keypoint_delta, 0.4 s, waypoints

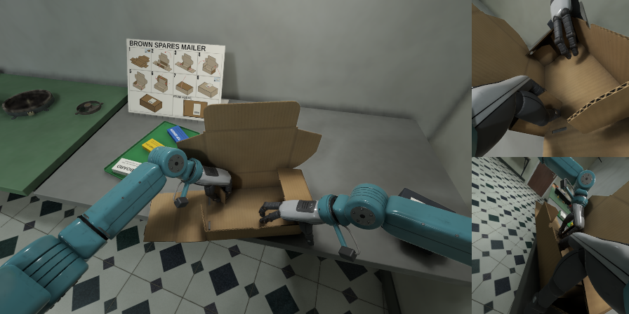R 127 552 291, -13 99 6, -88 -14 45, 96, tips 14 -24 118, 21 107 124, 4 113 122. L -46 561 400, 3 100 5, -92 5 -40, 0, tips 19 -40 124, 22 -55 125, 5 -50 123. Base. Head 0 45. Camera 1379, 0 70 71, 100 0 0

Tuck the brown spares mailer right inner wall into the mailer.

R500494502500500500500500500t501504502i500500500m500496503 L500512502496500497496501497t498490496i499509496m499501500 B500500500 E501500
